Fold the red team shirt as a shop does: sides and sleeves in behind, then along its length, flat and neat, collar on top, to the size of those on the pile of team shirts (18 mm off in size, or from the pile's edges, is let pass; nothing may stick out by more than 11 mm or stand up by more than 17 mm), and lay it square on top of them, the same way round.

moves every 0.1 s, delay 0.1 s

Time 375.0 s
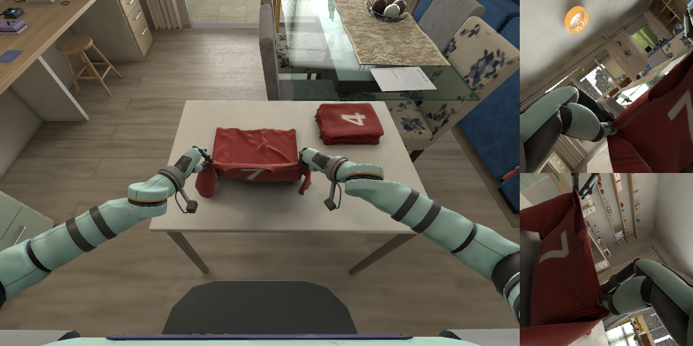C555 R530636352485585551430455555000t512539603i519543606m503541607e607601268 L464630349533578554474562426000t512464604i518460605m504461605e389601259 E500554

R500511491501499499500 L499508490
R500509492 L501507490
R500509492 L503507491e502505494
R500509492 L505507492e503505496
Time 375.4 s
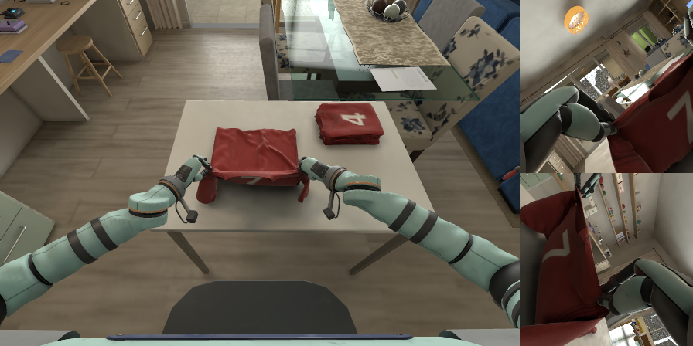C555 R530640349485584552429455554000t512539603i519543606m503541607e606604265 L464634346533578554474562426000t512464604i518460605m504461605e390603256 E500554

R499509492 L508506493
R497508493 L511505493
R494507493 L514505493
R491507492 L514505493
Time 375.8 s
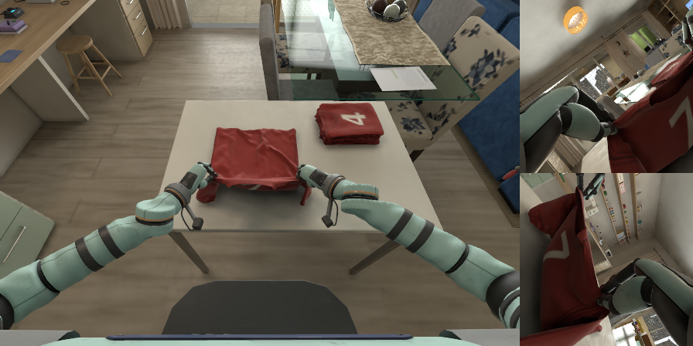C555 R530644347486584552429455554000t512539603i519543606m503541607e605606262 L468637343533578554474562426000t512464604i518460605m504461605e392606254 E500554

R489507493 L515505494
R487506493 L515506494
R487506493 L515506493
R486506493 L514505493
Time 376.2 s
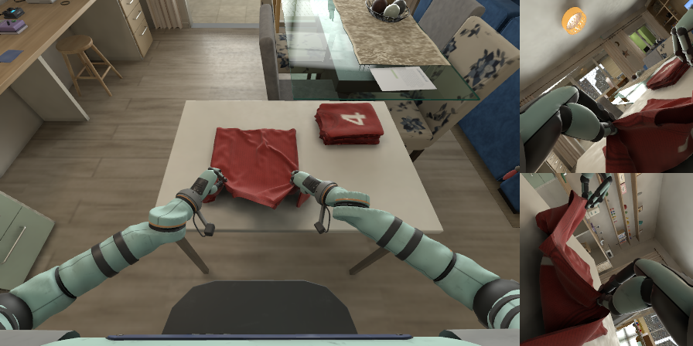C555 R525648344485584552429455554000t512539603i519543606m503541607e601610259 L474640341533578554474562426000t512464604i518460605m504461605e397610253 E500554

R487506492 L512505493
R489506492 L510506493
R491506493 L509507493
R493506493500500501500 L508507492501500500500
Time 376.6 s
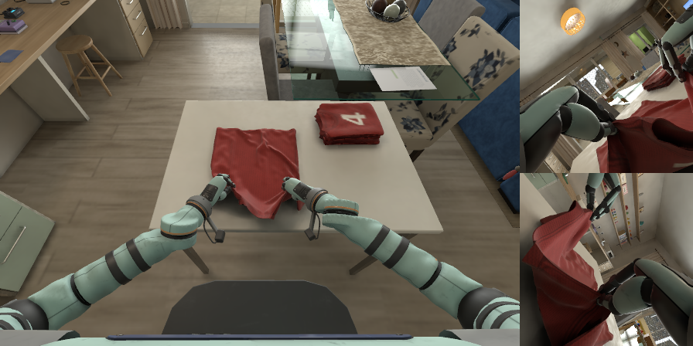C555 R519652341486584552429455554000t512539603i519543606m503541607e595615256 L480644338533578554474562426000t512464604i518460605m504461605e403615250 E500554

R495507492501501501500 L507507492501500499500e509506490
R496507492501502501500 L506508492501499499500e509506490
R496507492 L505508492501499499500
R496508491501501502500 L505509491501499499500
